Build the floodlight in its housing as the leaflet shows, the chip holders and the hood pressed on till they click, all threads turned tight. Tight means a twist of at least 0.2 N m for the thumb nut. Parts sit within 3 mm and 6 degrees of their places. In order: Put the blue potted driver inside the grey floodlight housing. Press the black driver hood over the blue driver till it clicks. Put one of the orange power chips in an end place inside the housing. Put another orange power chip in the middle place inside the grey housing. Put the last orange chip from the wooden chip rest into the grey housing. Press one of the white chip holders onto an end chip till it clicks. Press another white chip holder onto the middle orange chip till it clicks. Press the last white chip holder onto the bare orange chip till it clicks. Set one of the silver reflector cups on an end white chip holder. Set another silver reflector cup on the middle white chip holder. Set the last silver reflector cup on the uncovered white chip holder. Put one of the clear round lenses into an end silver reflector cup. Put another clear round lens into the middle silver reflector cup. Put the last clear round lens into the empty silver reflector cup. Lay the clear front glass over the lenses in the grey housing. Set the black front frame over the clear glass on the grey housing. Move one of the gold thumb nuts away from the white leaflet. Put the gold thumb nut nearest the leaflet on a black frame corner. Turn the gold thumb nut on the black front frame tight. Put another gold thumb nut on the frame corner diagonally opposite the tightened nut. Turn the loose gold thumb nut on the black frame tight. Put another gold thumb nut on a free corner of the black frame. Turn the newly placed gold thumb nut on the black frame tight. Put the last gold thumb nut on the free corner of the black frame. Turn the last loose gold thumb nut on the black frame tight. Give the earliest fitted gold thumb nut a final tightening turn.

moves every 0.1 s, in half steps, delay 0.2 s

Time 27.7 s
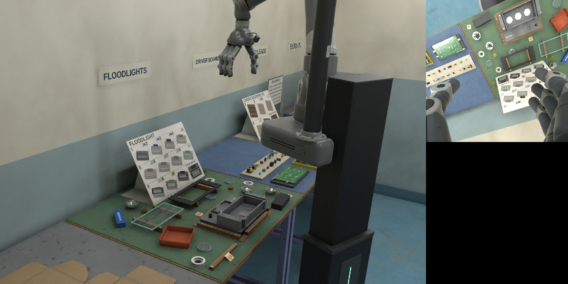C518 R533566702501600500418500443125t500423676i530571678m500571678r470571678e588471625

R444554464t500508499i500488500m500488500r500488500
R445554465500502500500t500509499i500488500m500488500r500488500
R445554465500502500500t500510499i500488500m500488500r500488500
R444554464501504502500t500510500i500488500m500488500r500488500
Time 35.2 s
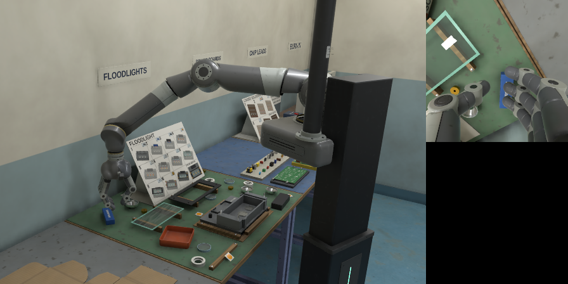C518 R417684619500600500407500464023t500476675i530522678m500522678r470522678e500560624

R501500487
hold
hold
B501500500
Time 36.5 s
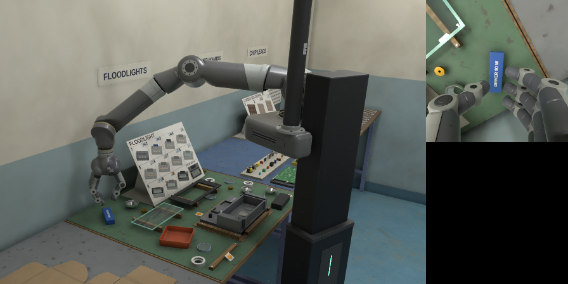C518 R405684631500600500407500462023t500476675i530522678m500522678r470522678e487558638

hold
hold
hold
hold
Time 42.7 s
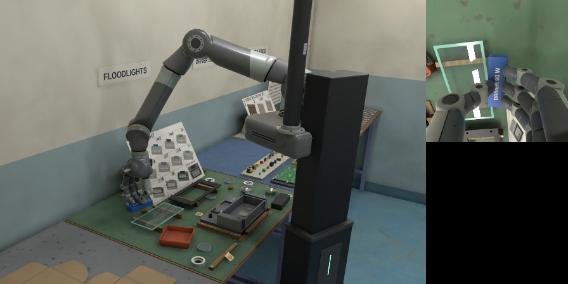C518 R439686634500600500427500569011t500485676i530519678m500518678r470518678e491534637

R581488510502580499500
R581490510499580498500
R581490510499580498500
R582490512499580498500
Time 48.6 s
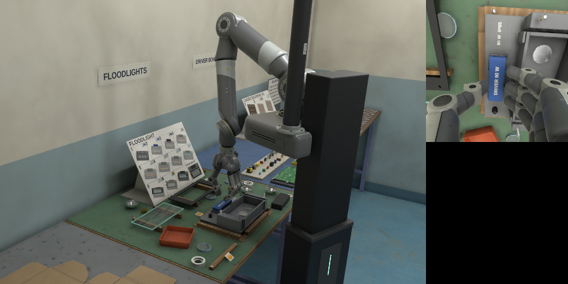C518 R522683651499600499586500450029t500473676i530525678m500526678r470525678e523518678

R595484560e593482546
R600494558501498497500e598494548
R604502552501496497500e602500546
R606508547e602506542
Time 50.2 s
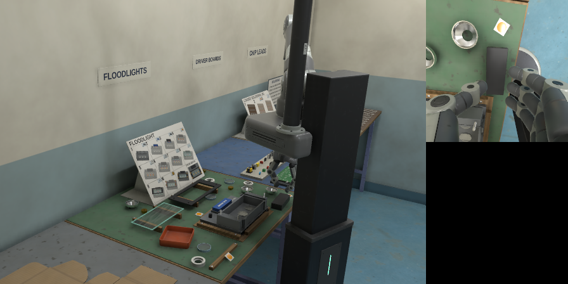C518 R588684678499600500590501456034t500471676i530528678m500528678r470528678e589518700

R502530499
R502538499
R503540501
R500536500e488540518
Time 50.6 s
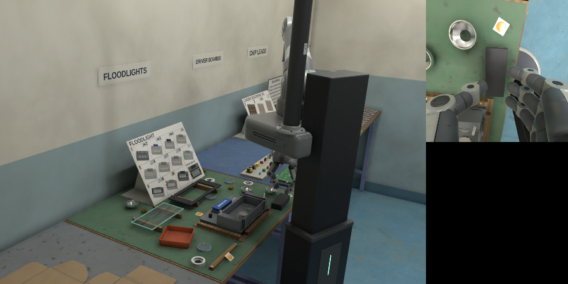C518 R588687678500600500589500455034t500471676i530528678m500528678r470528678e589522702

R497528499e487532515
R498520501e495524509
R500516500e501518506
Re502508504
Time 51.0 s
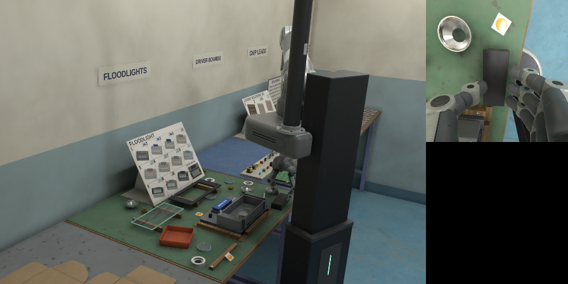C518 R588695678500600500589500455034t500471676i530528678m500528678r470528678e588531706

R500502500
hold
Rt500504500i500496500m500496500r500495500
Ri500495500m500495500
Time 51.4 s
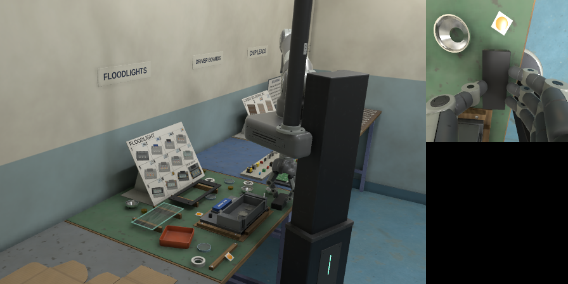C518 R588697678500600500589500455034t500471676i530528678m500528678r470528678e588533707

Rt500505500m500495500r500494500
Rt500505500i500495500m500495500r500494500
Rt500505500i500495500m500494500r500494500
Rt500505500i500495500r500494499
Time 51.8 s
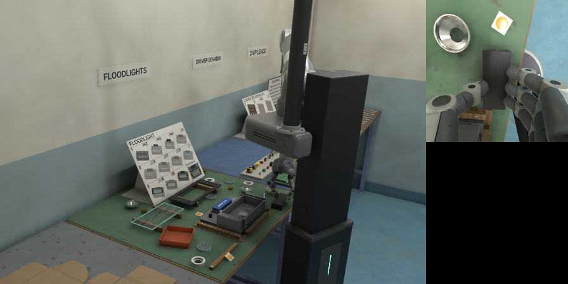C518 R588697678500600500589500455028t500473676i530524678m500524678r470524679e588533707

Rt500500499i500499500m500494500r500493499
Rt500500499i500500499m500499499r500493499
Rt500505499i500497499m500497499r500496499
Rt500510497i500495499m500495498r500495498
Rt500515495i500493498m500492497r500492497
Rt500515495i500492498
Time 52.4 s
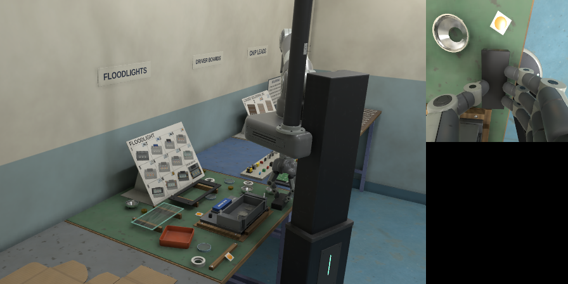C518 R588697678500600499589499455023t500474676i530521678m500521679r470521679e588533707

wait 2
R498490501
R497474503
R492460506500502500500
R483452510
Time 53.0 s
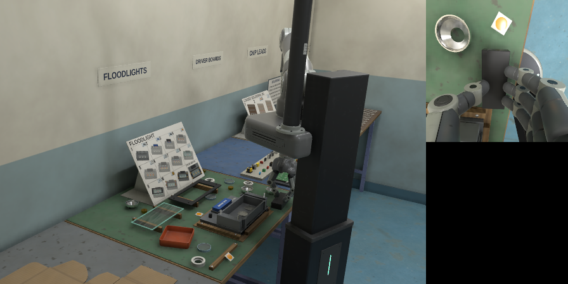C518 R588695678500600500589500455023t500474676i530521679m500521679r470521679e588532706

R462440513
R440432512
R419434505499502498500
R405440499500504500500
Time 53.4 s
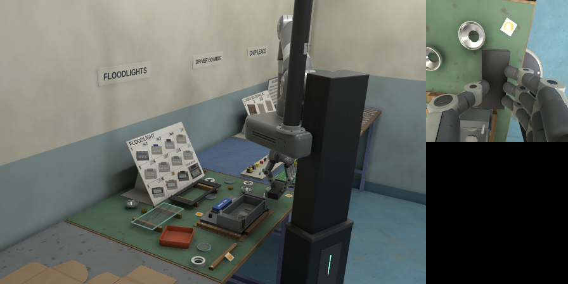C518 R582683680500600500589500454023t500474676i530521679m500521679r470521679e583519701

R397450489
R395460481500502500500
R393472471
R391482461500502500500
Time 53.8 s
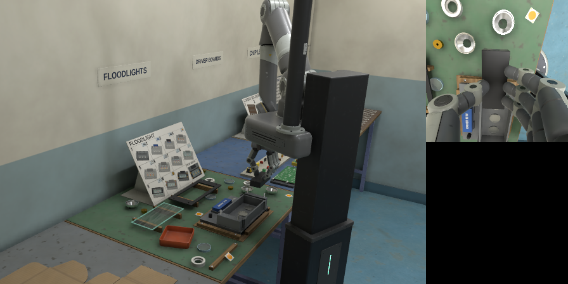C518 R561671679501600500588499453023t500474676i530521679m500521679r470521679e564504689

R395494451
R403504440498502501500
R414518429e414518455
R426528423500502500500
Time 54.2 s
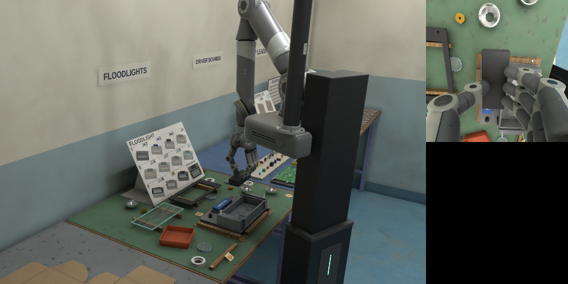C518 R537668669501600500587499451023t500474676i530521679m500521679r470521679e542500676

R448530427501502502500
R466530439501502502500
R483524457
R491516471
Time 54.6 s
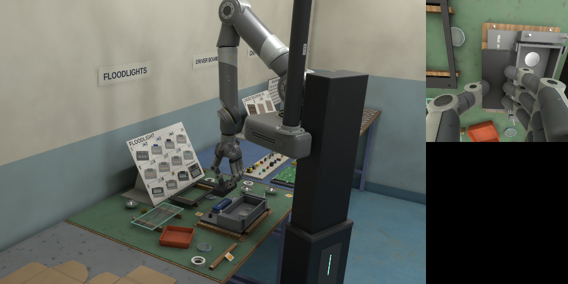C518 R523674653501600500586499450023t500474676i530521679m500521679r470521679e524505667

R495508485
R500502496498500501500
hold
hold
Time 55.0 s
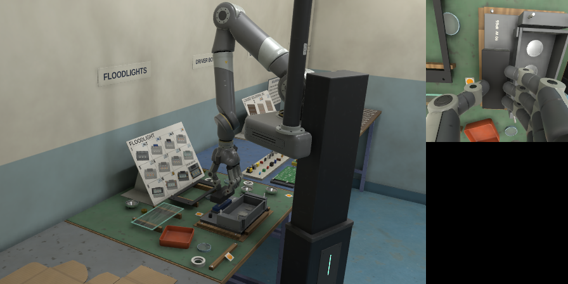C518 R521677648501600500586499449023t500474676i530521679m500521679r470521679e519511667

R496518500500500496500
R491534500501500488500
R491538500499500487500
R494532501498500490500
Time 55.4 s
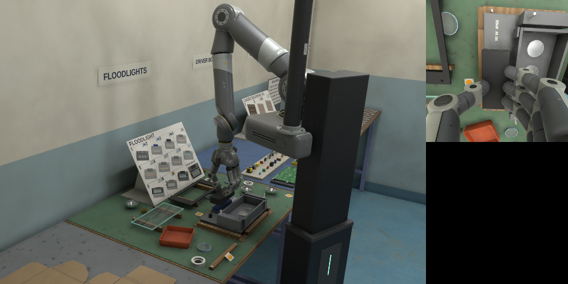C518 R521679648503600500586497449023t500474676i530521679m500521679r470521679e518512667

R501524502
R501516502
R501508502
R502502504
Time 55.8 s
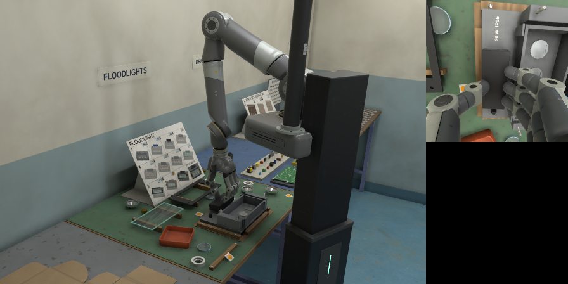C518 R520686648509600499586491449023t500474676i530521679m500521679r470521679e508519660

R503500503496500502500
R503502503493500503500
R503502503
R504502500499500503500
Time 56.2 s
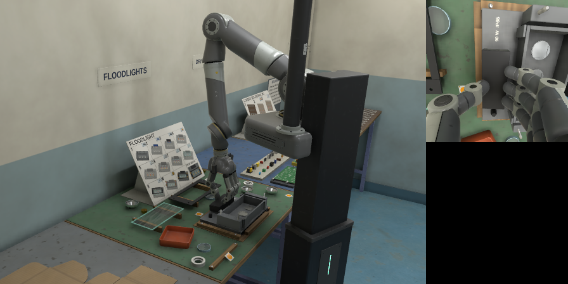C518 R520687648508600497586491449023t500474676i530521679m500521679r470521679e509520663

R509504496503500507500
R508506494508500512500
R505508498507500510500
R501510497503500507500
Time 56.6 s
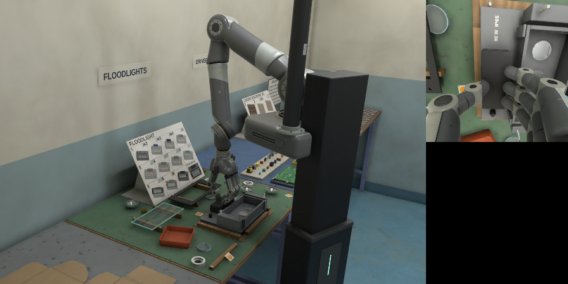C518 R521688648504600497586495449023t500474676i530521679m500521679r470521679e514522670

R499508498
hold
hold
R500510500
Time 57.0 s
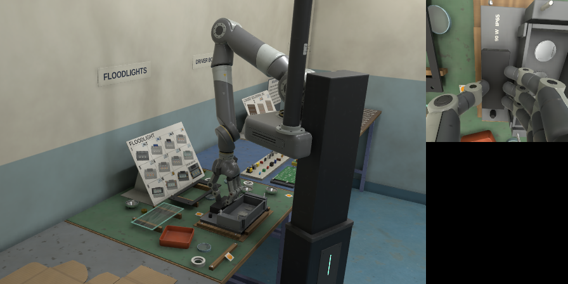C518 R522689648500600500586500449023t500474676i530521678m500521678r470520679e518525677

R500518500
R501522502
R498526501
R498530501
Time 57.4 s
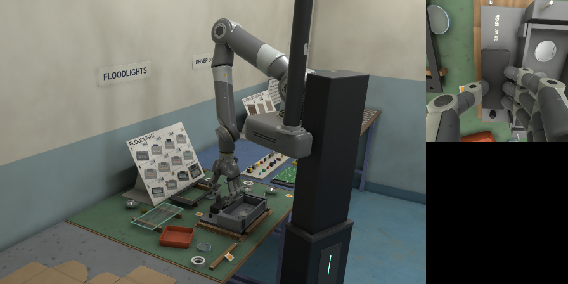C518 R522689648500600500586500449023t500474676i530520678m500520678r470520678e518526678

R498532501
hold
hold
R496522502
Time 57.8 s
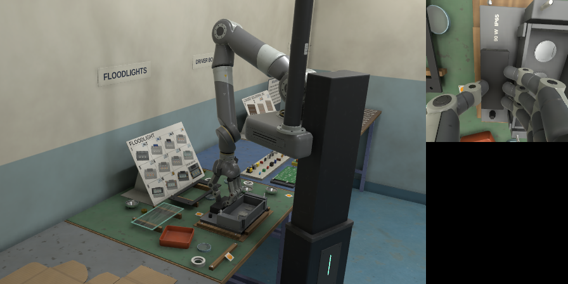C518 R522689648499600500586501449023t500473676i530520678m500520677r470520678e518526678

R496514502
R496506502
R498500501
R498498501
R498494501
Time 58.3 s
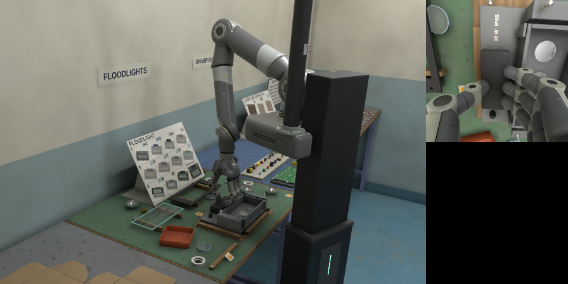C518 R522689648500600500586500449023t500473676i530520678m500520678r470520678e518526678

hold
hold
hold
Rt500511496i500495498m500495498r500495498
Rt500503498i500501499m500501499r500501499
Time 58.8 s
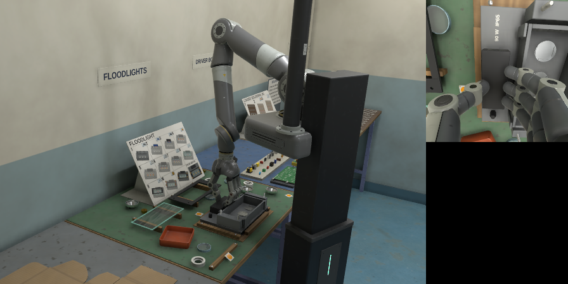C518 R522689648500600500586500449023t500474676i530521679m500521678r470521679e518526677

Rt500498499i500505499m500505499r500505499
Rt500497500m500505500
Ri500505500r500505500
R500498500i500502500r500502500
R500490500
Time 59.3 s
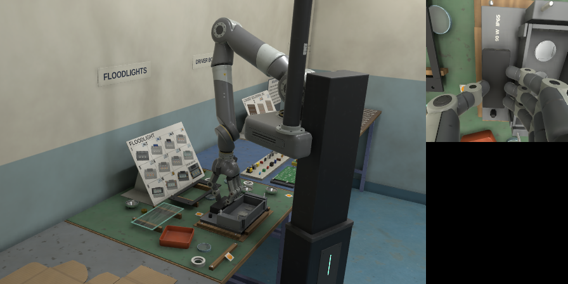C518 R521688648500600500586500449027t500474675i530524678m500524678r470524678e518525677

R502476499
R500458500
R500450500
R502466499
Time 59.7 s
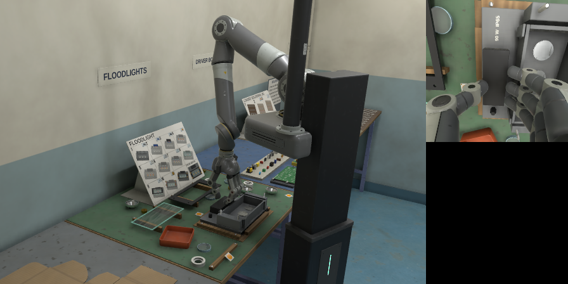C518 R522686648500600500586500449031t500472676i530526678m500526678r470526678e519522676

hold
hold
hold
Ri500501501r500501500
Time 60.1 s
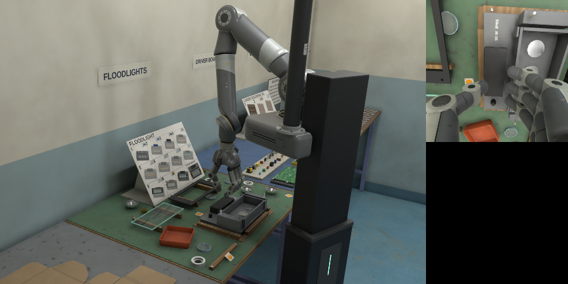C518 R522678648500600500586500449031t500472676i530526678m500526678r470526678e521513672

Rt500490503i500515504m500509502r500515504
Rt500469507i500545504m500530506r500542505
Rt500449504i500578491m500549503r500575493
Rt500444498i500581477m500552498r500580479
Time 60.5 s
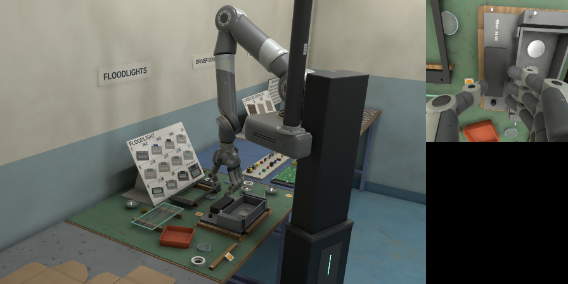C518 R522679648500600500586500449033t500471676i530529679m500527679r470528679e521514672

Rt500459494m500539494r500559475
Rt500476493i500527483
Ri500512491r500513490
hold
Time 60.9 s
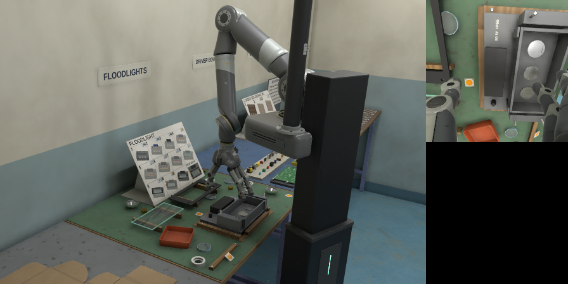C518 R522679648500600500586500449141t500417680i530613666m500581681r470612667e521514672

R501498502t500502499m500497500
R506496508500502500500t500511500m500488500
R513494518
R520490530500504500500t500510499m500490499
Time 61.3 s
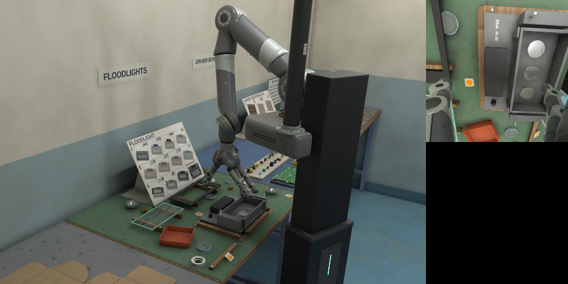C518 R522679648500600500586500449152t500409676i530625657m500589678r470625657e521513672

R529488540500506500500t500508499m500490499
R537488549500508500500t500507499m500489499
R545490557500510500500t500506500m500488500e552484529
R549492557500510500500t500507499m500487500e556488532
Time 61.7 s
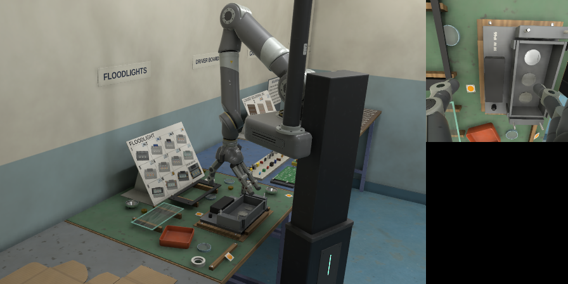C518 R526677654500600500585500447130t500421676i530625657m500575678r470625657e527511675

R551496556500508500500t500507500m500487501e559492533
R553500555500508500500t500508499m500487500e559496533
R554502552503510501500t500508500m500488500e559500533
R556504552503510501500t500509500m500488500
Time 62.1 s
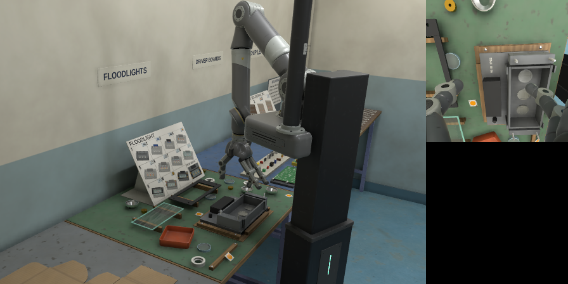C518 R536675667500600500581500441107t500429676i530625657m500560678r470625657e539508682

R557508549500508500500t500509500m500488500
R558512546500508500500t500510500m500488500
R559514544500510500500t500510500m500488500
R560514541500510500500t500510500m500488500
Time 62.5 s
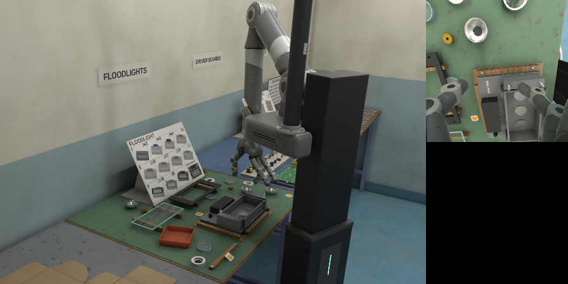C518 R548676678499600500577501436085t500438676i530625657m500546678r470625657e553509690

R564516539502508499500t500510500m500488500
R565518537502508499500t500512500m500488500
R563518533500510500500t500512500m500489500
R564520531500510500500t500512500m500495500
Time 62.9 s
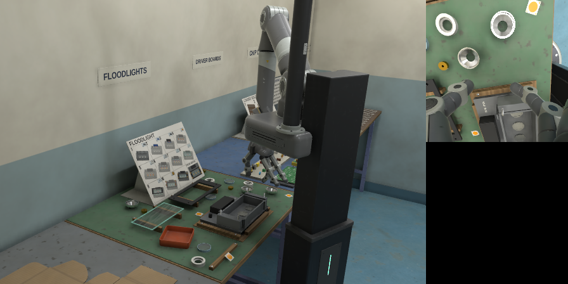C518 R562679687499600501572501431060t500448676i530625657m500532678r470625657e567512695

R568520529502508499500t500512500m500496500
R569520526503508501500t500512500
R569520522501510502500t500512500
R572520518500510500500t500512500
